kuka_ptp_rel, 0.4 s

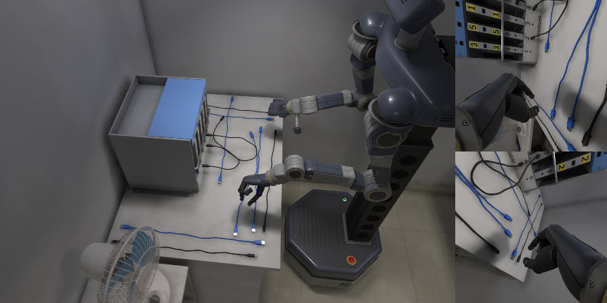R joints -29 -11 -4 113 -48 -84 21, 371 -204 114, -1 -57 -82, 100 -4 2, 9, tips 14 29 125, 15 64 125, 6 44 74, -10 40 66, -22 39 60. L joints 1 -8 0 108 -9 -48 -41, 471 256 107, 32 53 -78, -87 50 -2, 10, tips 15 -29 124, 15 -64 126, 7 -44 74, -10 -40 66, -21 -39 59. Torso joints 630. Base. Camera 437 957 1234, 9 -63 -77, -99 -12 -2

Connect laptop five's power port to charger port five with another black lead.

R: PTP_REL {A1 -0.05, A2 -0.20, A3 -0.31, A4 0.23, A5 -0.31, A6 -0.84, A7 0.77}
R: GRIP(9.6)
L: PTP_REL {A1 2.97, A2 -4.27, A3 -1.25, A4 4.97, A5 -11.22, A6 -5.18, A7 16.77}
